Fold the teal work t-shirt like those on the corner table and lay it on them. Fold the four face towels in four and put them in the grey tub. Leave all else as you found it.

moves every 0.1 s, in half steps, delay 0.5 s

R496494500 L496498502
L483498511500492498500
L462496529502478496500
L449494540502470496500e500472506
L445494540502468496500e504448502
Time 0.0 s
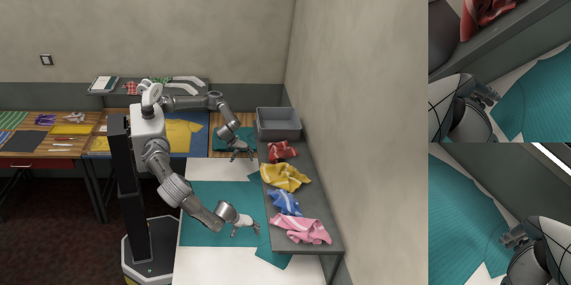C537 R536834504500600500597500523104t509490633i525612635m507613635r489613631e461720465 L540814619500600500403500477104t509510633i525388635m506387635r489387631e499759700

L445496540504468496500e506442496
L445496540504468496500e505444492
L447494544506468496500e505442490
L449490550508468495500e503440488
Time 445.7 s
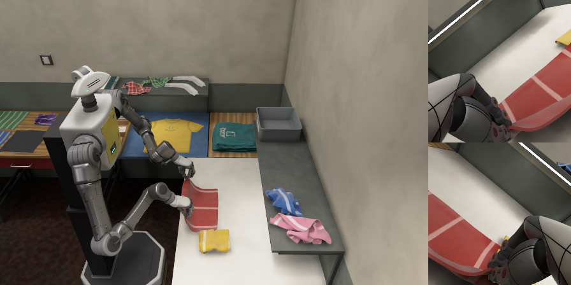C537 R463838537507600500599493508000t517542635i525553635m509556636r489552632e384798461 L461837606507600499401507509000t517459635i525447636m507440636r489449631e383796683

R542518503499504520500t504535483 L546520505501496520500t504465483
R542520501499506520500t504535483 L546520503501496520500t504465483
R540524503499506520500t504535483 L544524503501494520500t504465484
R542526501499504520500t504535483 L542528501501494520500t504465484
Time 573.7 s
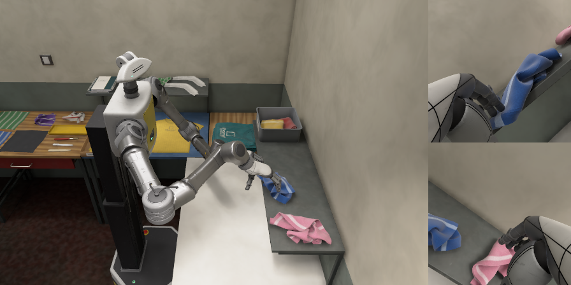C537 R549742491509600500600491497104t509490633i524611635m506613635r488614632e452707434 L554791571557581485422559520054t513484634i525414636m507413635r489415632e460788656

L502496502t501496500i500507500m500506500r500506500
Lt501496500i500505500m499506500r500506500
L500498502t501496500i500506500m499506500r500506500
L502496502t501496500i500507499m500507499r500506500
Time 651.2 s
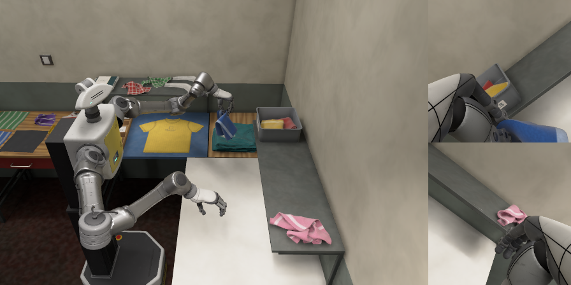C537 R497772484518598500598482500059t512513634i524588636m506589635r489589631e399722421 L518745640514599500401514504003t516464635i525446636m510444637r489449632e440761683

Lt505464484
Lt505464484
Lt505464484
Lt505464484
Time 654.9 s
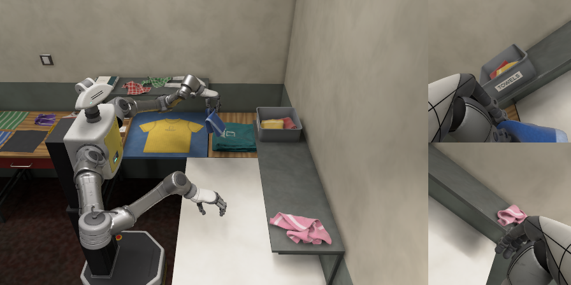C537 R497771484518598500598482500059t512513634i524588636m506589635r489589631e399722421 L500754661519598502402519490003t516464635i525446636m510444637r489449632e416768702

Lt505464484
Lt505464484
L496498500t505464484
Lt505464484
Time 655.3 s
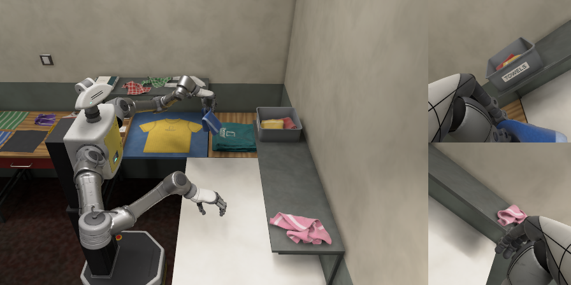C537 R497771484518598500598482500059t512513634i524588636m506589635r489589631e399722421 L495757668521598503403521486003t516464635i525446636m510444637r489449632e408771706

Lt505464484
R496492500e502490500 L498494500t505464484
R496480500e504478502 L498480500t505464484e502480500
R498464500e504468502 L498464500t505464484e504464500
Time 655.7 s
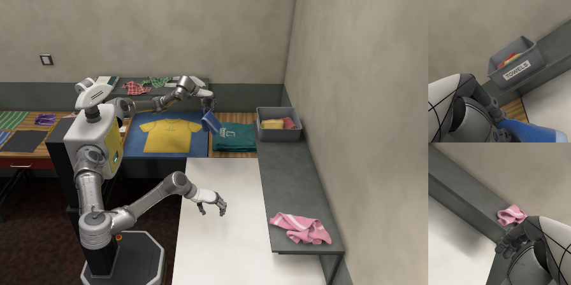C537 R497772484518598500598482500059t512513634i525588636m506589635r489589631e399722421 L495758669521598503403521485003t516464635i525446636m510444637r489449632e407771706

R498452500e504460502 L496452500t505464484e506456500
R498448500e504458502 L496448500t505464484e508454499
R496454500e504462502 L496454500t505464484e506458498
R496458500e504464502 L498456500t505464484e504460498
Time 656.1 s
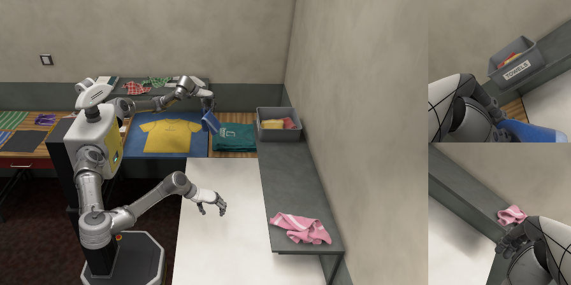C537 R497771484518598500598482500059t512513634i524588636m506589635r489589631e399721421 L495757669520598503403521485003t516464635i525446636m510444637r489449632e407771706

R498458500e506462502 L498456500t505464484e504458498
R498458500e506462502 L498458500t505464484e504458498
R498458500e506462502 L496458500t505464484e502460498
R496458500e504462502 L496460500t505464484e502460498
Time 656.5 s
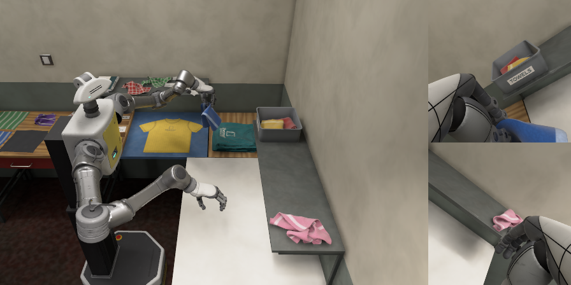C537 R497762484518598500598482500059t512513634i524588636m506589635r489589631e399712421 L495748669521598503403521485003t516464635i525446636m510444637r489449632e408762706

R496466500e506466502 L498466500t505464484e500464498
R498480500e506478502 L498480500t505464484e498476498
Lt505464484e500492498
Lt505464484
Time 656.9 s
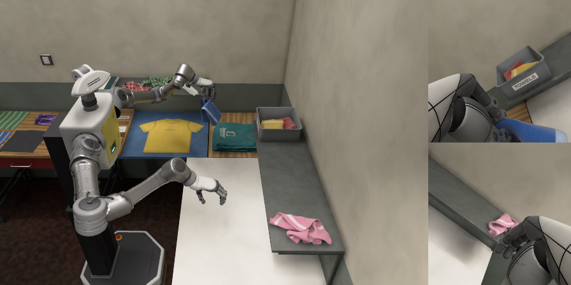C537 R497753484518598499598482500059t512513634i524588636m506589635r489589631e399704421 L495739669520598503403521485003t516464635i525446636m510444637r489449632e408753706

Lt505464484
Lt505464484
Lt505464484
Lt505464484
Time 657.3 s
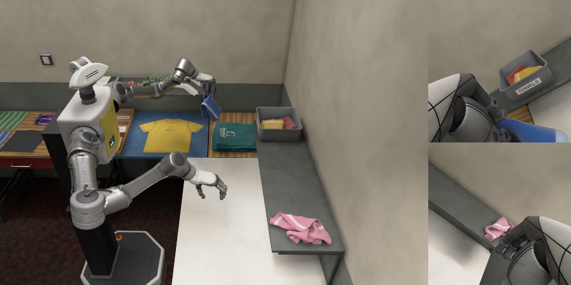C537 R497746484518598500598482500059t512513634i524588636m506589635r489589631e399696421 L495732669521598503403521485003t516464635i525446636m510444637r489449632e407746706

R496498500 Lt505464484
Lt505464484 B505502497
Lt505464484 B515506492
Lt505464484 B526510487
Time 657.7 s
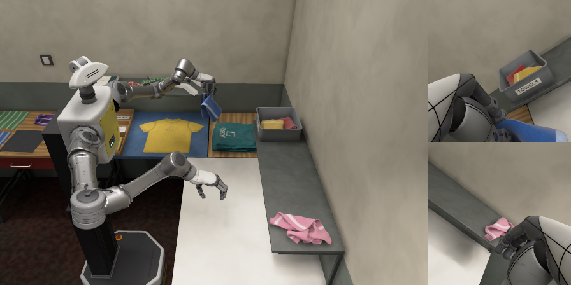C537 R497746484518598500598482500059t512513634i524588636m506589635r489589631e399696421 L495732669520598503403521485003t516464635i525446636m510444637r489449632e407746706

Lt505464484 B535513483
Lt505464484 B542515480
Lt505464484 B547517478
Lt505464484 B549517476
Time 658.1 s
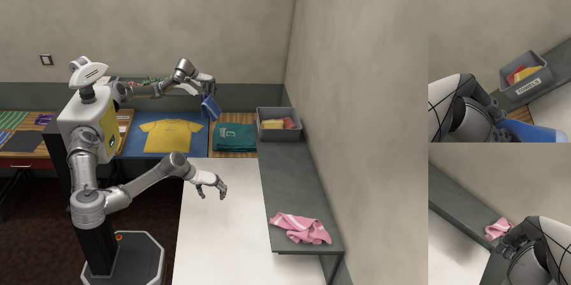C537 R497746484518598500598482499059t512513634i525588636m506589635r489589631e399696421 L495732669521598503403521486003t516464635i525446636m510444637r489449632e408746706

L490494499t505464484 B548517476
Lt505464484 B544516479
Lt505464484 B538514482
Lt505464484 B529511485
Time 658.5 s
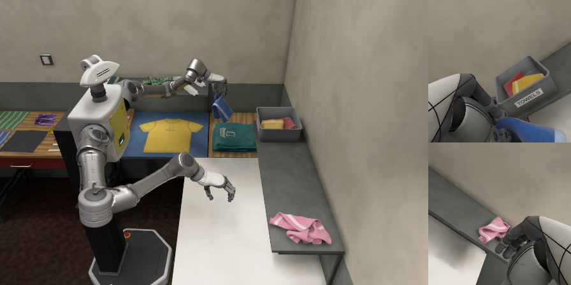C537 R508746481518598499598482495059t512513634i524588636m506589635r489589631e407696423 L515732666521598502403521490003t516464635i525446636m510444637r489449632e430746708

Lt505464484 B519507490
Lt505464484 B509503496
Lt505464484
Lt505464484
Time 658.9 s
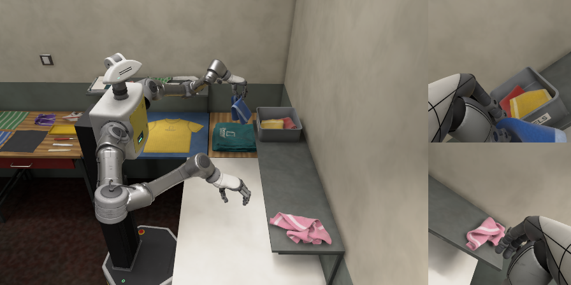C537 R522746477517598497598482488059t512513634i524588636m506589635r489589631e416696426 L542733661521598501402521497003t516464635i525446636m509444637r489449632e459746709

Lt505464484
Lt505464484
Lt505464484
Lt505464484
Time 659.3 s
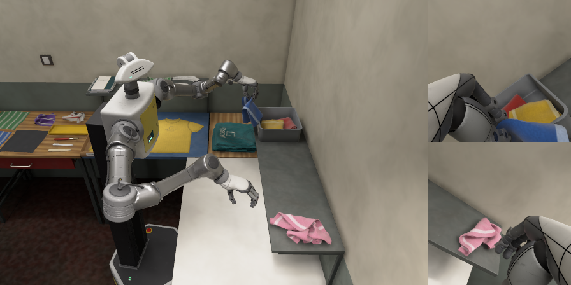C537 R529746475517598497597483485059t512513634i524588636m506589635r489589631e420696427 L554733658520598500402520500003t516464635i525446636m509444637r489449632e472746708

Lt505464484
Lt505464484
Lt505464484
Lt505464484
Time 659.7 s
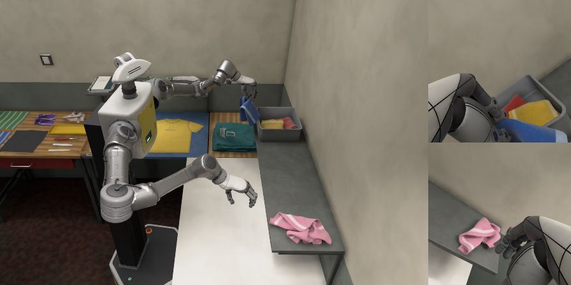C537 R527746475518598497597482485059t512513634i524588636m506589635r489589631e421696427 L553732658521598500402521500003t516464635i525446636m509444637r489449632e472746708

Lt505464484
Lt505464484
Lt505464484
Lt505464484
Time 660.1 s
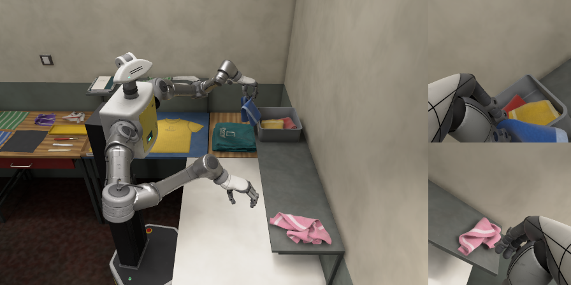C537 R528746475517598497597482485059t512513634i524588636m506589635r489589631e421696427 L553732658521598500402521500003t516464635i525446636m509444637r489449632e472746708

Lt505464484
L502498500500500502500t505464484
L516498501500500506500t505464484
L528496502501500508500t505464484
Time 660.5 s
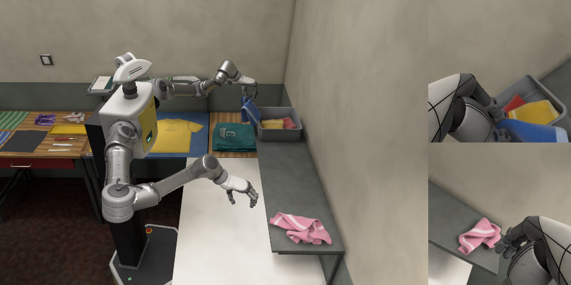C537 R528746475517598497597482485059t512513634i524588636m506589635r489589631e421696427 L553732658521598500402521500003t516464635i525446636m509444637r489449632e472746708

L532496502499502510500t505464484
L532496502499502510500t505464484
L530494504501500510500t505463484
L528496502501500510500t505463484
